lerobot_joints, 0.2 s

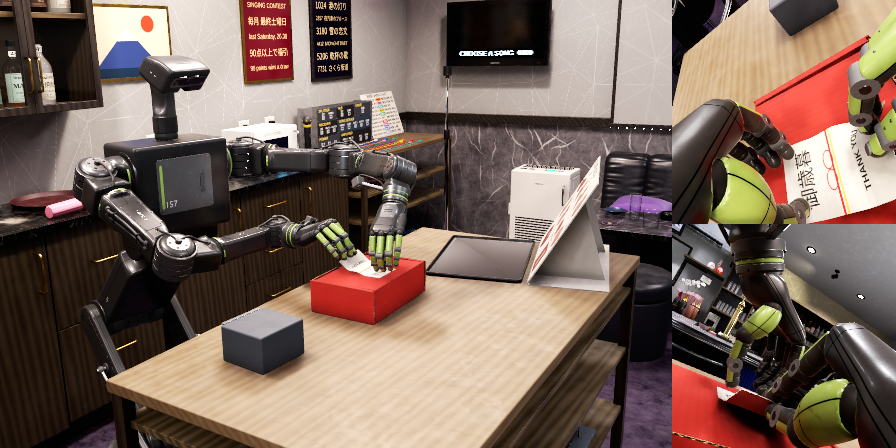R joints 62 -4 -90 89 -31 -84 97, 540 168 112, 81 19 -56, 57 -3 82, 0, tips 15 38 124, 21 50 125, 4 53 124, -12 47 121, -27 49 109. L joints 89 34 -86 57 113 -66 -48, 626 188 101, 1 1 -100, -42 91 1, 36, tips 15 -21 124, 21 -72 125, 4 -72 125, -13 -73 122, -27 -75 109. Torso joints 348. Base. Camera 1680 -953 592, -70 67 -25, 69 72 -3
{"right_j1.pos": 61.6, "right_j2.pos": -4.2, "right_j3.pos": -89.7, "right_j4.pos": 88.6, "right_j5.pos": -31.1, "right_j6.pos": -84.5, "right_j7.pos": 96.7, "right_grip.pos": 0, "right_thumb_x.pos": 15.0, "right_thumb_y.pos": 38.4, "right_thumb_z.pos": 123.9, "right_index_x.pos": 21.1, "right_index_y.pos": 49.7, "right_index_z.pos": 125.5, "right_middle_x.pos": 3.8, "right_middle_y.pos": 52.7, "right_middle_z.pos": 124.5, "right_ring_x.pos": -12.3, "right_ring_y.pos": 47.3, "right_ring_z.pos": 121.3, "right_little_x.pos": -27.4, "right_little_y.pos": 48.8, "right_little_z.pos": 109.2, "left_j1.pos": 89.4, "left_j2.pos": 33.8, "left_j3.pos": -85.6, "left_j4.pos": 56.5, "left_j5.pos": 112.9, "left_j6.pos": -66.4, "left_j7.pos": -47.7, "left_grip.pos": 37, "left_thumb_x.pos": 15.2, "left_thumb_y.pos": -21.4, "left_thumb_z.pos": 124.1, "left_index_x.pos": 21.0, "left_index_y.pos": -72.4, "left_index_z.pos": 125.2, "left_middle_x.pos": 4.4, "left_middle_y.pos": -72.4, "left_middle_z.pos": 125.2, "left_ring_x.pos": -12.8, "left_ring_y.pos": -72.8, "left_ring_z.pos": 121.9, "left_little_x.pos": -27.3, "left_little_y.pos": -74.9, "left_little_z.pos": 109.4, "t1.pos": 348.2, "forward.pos": 0.0, "left.pos": 0.0, "turn_left.pos": 0.0}

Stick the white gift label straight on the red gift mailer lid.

{"right_j1.pos": 61.7, "right_j2.pos": -4.2, "right_j3.pos": -89.7, "right_j4.pos": 88.6, "right_j5.pos": -31.1, "right_j6.pos": -84.5, "right_j7.pos": 96.7, "right_grip.pos": 0, "right_thumb_x.pos": 15.6, "right_thumb_y.pos": 42.7, "right_thumb_z.pos": 122.7, "right_index_x.pos": 20.7, "right_index_y.pos": 46.7, "right_index_z.pos": 124.4, "right_middle_x.pos": 3.9, "right_middle_y.pos": 51.8, "right_middle_z.pos": 124.1, "right_ring_x.pos": -12.8, "right_ring_y.pos": 47.3, "right_ring_z.pos": 121.5, "right_little_x.pos": -27.4, "right_little_y.pos": 48.8, "right_little_z.pos": 109.2, "left_j1.pos": 89.0, "left_j2.pos": 34.1, "left_j3.pos": -87.4, "left_j4.pos": 57.1, "left_j5.pos": 114.0, "left_j6.pos": -64.4, "left_j7.pos": -48.3, "left_grip.pos": 38, "left_thumb_x.pos": 15.3, "left_thumb_y.pos": -21.8, "left_thumb_z.pos": 123.8, "left_index_x.pos": 21.2, "left_index_y.pos": -71.8, "left_index_z.pos": 125.2, "left_middle_x.pos": 4.4, "left_middle_y.pos": -72.6, "left_middle_z.pos": 125.2, "left_ring_x.pos": -12.8, "left_ring_y.pos": -72.7, "left_ring_z.pos": 121.9, "left_little_x.pos": -27.2, "left_little_y.pos": -75.0, "left_little_z.pos": 109.5, "t1.pos": 347.8, "forward.pos": 0.0, "left.pos": 0.0, "turn_left.pos": 0.0}
